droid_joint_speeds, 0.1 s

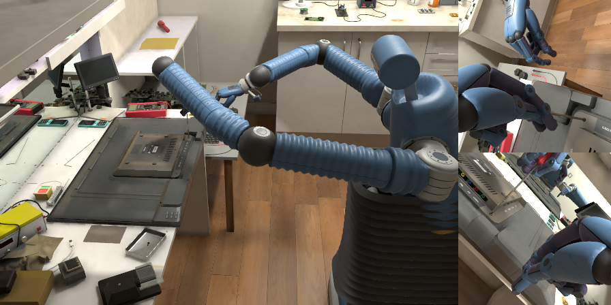R joints 119 64 -92 123 49 -61 64, 772 -268 86, 34 5 -94, 93 13 35, 1, tips 16 30 144, 15 57 142, 6 35 83, -9 31 70. L joints 119 8 -84 56 126 -81 -75, 899 -139 169, 17 -8 -98, 51 86 1, 0, tips 17 -51 142, 24 -37 140, 7 -47 143, -9 -36 58. Torso joints 118. Camera 533 1428 952, 10 -85 -52, -99 -10 -3

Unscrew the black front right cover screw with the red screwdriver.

[0.02, 0.00, 0.01, 0.00, 0.02, -0.01, -0.01, 0.99, 0.000, 0.000, 0.000, 0.000, 0.000, 0.000, 0.000, 0.000, 0.000, 0.000, 0.000, 0.000, 0.33, 0.36, -0.50, 0.85, -0.44, 1.15, 1.93, 1.00, 0.000, 0.000, 0.000, 0.000, 0.000, 0.000, 0.000, 0.000, 0.000, 0.000, 0.000, 0.000, -0.009]
